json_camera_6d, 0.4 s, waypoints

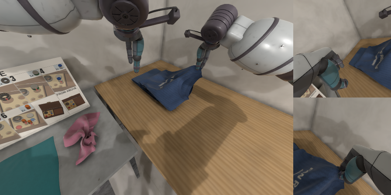R 309 -190 579, 5 67 74, 56 -64 53, 0, tips 21 41 153, 28 61 154, 4 60 154. L -48 -144 411, -4 59 80, 21 79 -57, 45, tips 21 -25 153, 30 -91 155, 6 -91 155. Base. Head -8 44. Camera 465, 0 -72 -69
{"right": {"position": [0.309, -0.190, 0.579], "rotation": [-0.830, -0.385, 0.404, 0.556, -0.639, 0.533], "gripper": 0.000, "thumb": [0.021, 0.041, 0.153], "index": [0.028, 0.061, 0.154], "middle": [0.004, 0.060, 0.154]}, "left": {"position": [-0.048, -0.144, 0.411], "rotation": [0.977, -0.150, 0.154, 0.212, 0.791, -0.573], "gripper": 0.045, "thumb": [0.021, -0.025, 0.153], "index": [0.030, -0.091, 0.155], "middle": [0.006, -0.091, 0.155]}, "base": [0.000, 0.000, 0.000], "head": [-0.140, 0.766]}

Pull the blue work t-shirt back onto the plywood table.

{"right": {"position": [0.296, -0.238, 0.554], "rotation": [-0.832, -0.383, 0.401, 0.552, -0.642, 0.532], "gripper": 0.000, "thumb": [0.025, 0.070, 0.143], "index": [0.029, 0.041, 0.145], "middle": [0.006, 0.051, 0.149]}, "left": {"position": [-0.048, -0.144, 0.412], "rotation": [0.977, -0.151, 0.153, 0.212, 0.791, -0.574], "gripper": 0.046, "thumb": [0.021, -0.025, 0.153], "index": [0.030, -0.091, 0.155], "middle": [0.006, -0.091, 0.155]}, "base": [-0.001, 0.000, 0.000], "head": [-0.138, 0.765]}
